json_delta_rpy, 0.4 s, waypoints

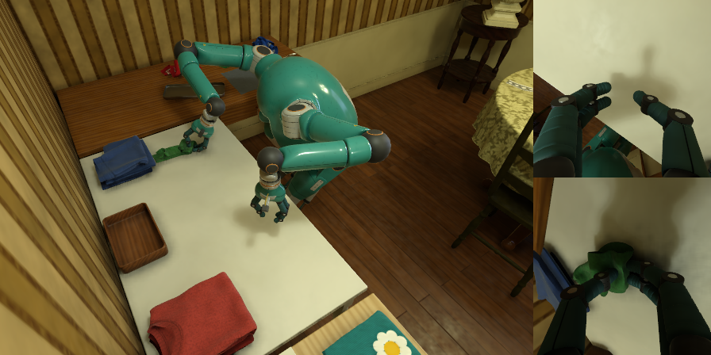R 466 -13 21, 48 -21 -85, -79 33 -52, 11, tips 0 -14 145, 12 14 146, -12 14 146. L 285 500 102, 0 -1 -100, 85 -52 1, 30, tips 0 24 146, 12 -23 146, -12 -23 147. Base. Camera 492 1160 958, -20 -68 -71, -96 29 -1

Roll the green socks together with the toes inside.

{"right": {"position": {"x": 2.8, "y": -0.7, "z": -1.8}, "rotation": {"roll": -0.7, "pitch": -2.1, "yaw": 0.0}, "grip": 0.00, "thumb": {"thumb_x": 0.0, "thumb_y": 9.0, "thumb_z": 0.4}, "index": {"index_x": 0.0, "index_y": -8.8, "index_z": 0.6}, "middle": {"middle_x": 0.0, "middle_y": -7.6, "middle_z": 0.6}}, "left": {"position": {"x": 0.7, "y": -0.8, "z": 0.0}, "grip": 0.23, "thumb": {"thumb_x": 0.0, "thumb_y": -0.6, "thumb_z": -0.6}, "index": {"index_x": 0.0, "index_y": -0.3, "index_z": 0.1}, "middle": {"middle_x": 0.0, "middle_y": -0.3, "middle_z": 0.1}}, "base": {"forward": -0.4, "left": 0.6, "turn_left": 0.0}}
